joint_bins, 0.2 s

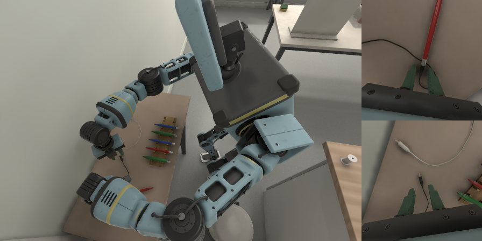R joints 119 -13 -83 37 83 -94 -57, 611 65 62, 0 0 -100, -96 -29 0, 32. L joints 126 30 -107 70 100 -78 38, 631 230 15, 0 -1 -100, 0 100 -1, 26. Torso joints 358. Base. Camera 367 399 750, -10 -54 -84, -97 23 -4

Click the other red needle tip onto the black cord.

128 128 128 128 128 128 128 74 128 128 128 128 128 128 128 60 128 128 128 128
